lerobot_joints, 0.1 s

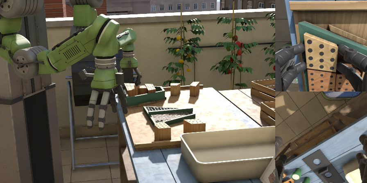R joints 6 -46 95 68 107 162 11, 396 -230 230, 0 0 -100, 0 100 0, 126, tips 18 -74 147, 18 74 147, -18 74 147, -18 -74 147. L joints 96 -9 70 32 38 -113 152, 39 642 82, 1 0 -100, 86 51 1, 53, tips 18 35 146, 18 -35 146, -18 -34 146, -18 36 146. Torso joints 785. Base. Camera 950 -1197 613, -41 87 -27, 91 42 -3
{"right_j1.pos": 6.0, "right_j2.pos": -45.6, "right_j3.pos": 94.9, "right_j4.pos": 68.4, "right_j5.pos": 107.2, "right_j6.pos": 162.3, "right_j7.pos": 11.2, "right_grip.pos": 100, "right_thumb_x.pos": 18.4, "right_thumb_y.pos": -73.8, "right_thumb_z.pos": 146.7, "right_index_x.pos": 18.4, "right_index_y.pos": 73.6, "right_index_z.pos": 146.7, "right_middle_x.pos": -18.4, "right_middle_y.pos": 73.6, "right_middle_z.pos": 146.7, "right_ring_x.pos": -18.4, "right_ring_y.pos": -73.6, "right_ring_z.pos": 146.7, "left_j1.pos": 95.7, "left_j2.pos": -8.8, "left_j3.pos": 69.9, "left_j4.pos": 31.7, "left_j5.pos": 37.7, "left_j6.pos": -113.3, "left_j7.pos": 152.2, "left_grip.pos": 42, "left_thumb_x.pos": 18.2, "left_thumb_y.pos": 34.7, "left_thumb_z.pos": 146.4, "left_index_x.pos": 18.4, "left_index_y.pos": -34.7, "left_index_z.pos": 146.3, "left_middle_x.pos": -18.4, "left_middle_y.pos": -33.6, "left_middle_z.pos": 146.3, "left_ring_x.pos": -18.4, "left_ring_y.pos": 35.9, "left_ring_z.pos": 146.4, "t1.pos": 785.5, "forward.pos": 0.0, "left.pos": 0.0, "turn_left.pos": 0.0}

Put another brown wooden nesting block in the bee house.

{"right_j1.pos": 6.0, "right_j2.pos": -45.6, "right_j3.pos": 94.9, "right_j4.pos": 68.4, "right_j5.pos": 107.2, "right_j6.pos": 162.3, "right_j7.pos": 11.2, "right_grip.pos": 100, "right_thumb_x.pos": 18.4, "right_thumb_y.pos": -73.8, "right_thumb_z.pos": 146.7, "right_index_x.pos": 18.4, "right_index_y.pos": 73.6, "right_index_z.pos": 146.7, "right_middle_x.pos": -18.4, "right_middle_y.pos": 73.6, "right_middle_z.pos": 146.7, "right_ring_x.pos": -18.4, "right_ring_y.pos": -73.6, "right_ring_z.pos": 146.7, "left_j1.pos": 95.6, "left_j2.pos": -9.0, "left_j3.pos": 70.3, "left_j4.pos": 31.6, "left_j5.pos": 37.9, "left_j6.pos": -113.7, "left_j7.pos": 152.4, "left_grip.pos": 48, "left_thumb_x.pos": 18.2, "left_thumb_y.pos": 40.3, "left_thumb_z.pos": 146.4, "left_index_x.pos": 18.4, "left_index_y.pos": -40.4, "left_index_z.pos": 146.3, "left_middle_x.pos": -18.4, "left_middle_y.pos": -39.8, "left_middle_z.pos": 146.3, "left_ring_x.pos": -18.4, "left_ring_y.pos": 41.0, "left_ring_z.pos": 146.4, "t1.pos": 785.5, "forward.pos": -0.1, "left.pos": -0.1, "turn_left.pos": 0.0}
